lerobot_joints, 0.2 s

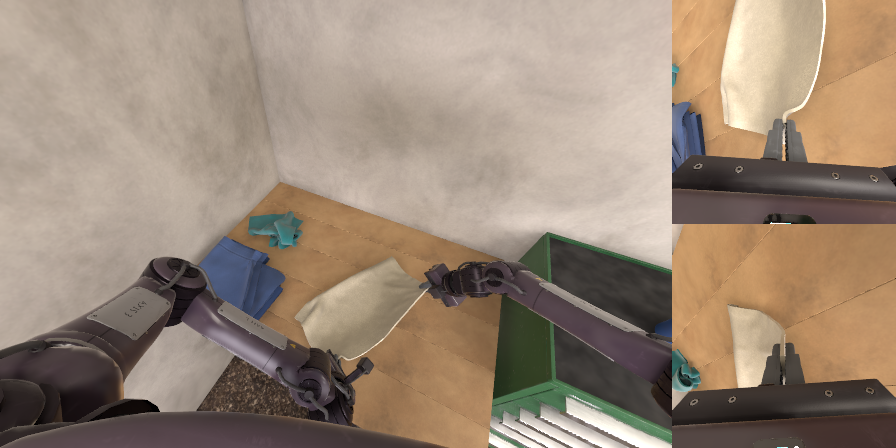R joints 48 45 -80 74 -35 -8 -32, 555 -205 863, 33 34 -88, -61 -64 -47, 3. L joints 51 21 -120 106 -28 -81 -85, 305 39 862, 58 5 -81, -61 -63 -47, 4. Torso joints 897. Base. Head 9 49. Camera 134 11 1605, 65 10 -75, 15 -99 0
{"right_j1.pos": 47.6, "right_j2.pos": 45.4, "right_j3.pos": -79.5, "right_j4.pos": 74.1, "right_j5.pos": -35.3, "right_j6.pos": -7.5, "right_j7.pos": -32.3, "right_grip.pos": 3, "left_j1.pos": 50.7, "left_j2.pos": 21.3, "left_j3.pos": -120.1, "left_j4.pos": 105.8, "left_j5.pos": -28.1, "left_j6.pos": -81.5, "left_j7.pos": -85.0, "left_grip.pos": 3, "t1.pos": 897.2, "forward.pos": 0.0, "left.pos": 0.0, "turn_left.pos": 0.0, "pan.pos": 8.7, "tilt.pos": 48.7}

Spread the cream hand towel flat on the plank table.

{"right_j1.pos": 43.5, "right_j2.pos": 48.8, "right_j3.pos": -79.7, "right_j4.pos": 75.1, "right_j5.pos": -29.3, "right_j6.pos": -4.4, "right_j7.pos": -35.0, "right_grip.pos": 0, "left_j1.pos": 46.8, "left_j2.pos": 15.1, "left_j3.pos": -121.6, "left_j4.pos": 100.1, "left_j5.pos": -27.3, "left_j6.pos": -85.2, "left_j7.pos": -84.5, "left_grip.pos": 0, "t1.pos": 897.3, "forward.pos": 0.0, "left.pos": 0.0, "turn_left.pos": 0.0, "pan.pos": 8.7, "tilt.pos": 48.7}
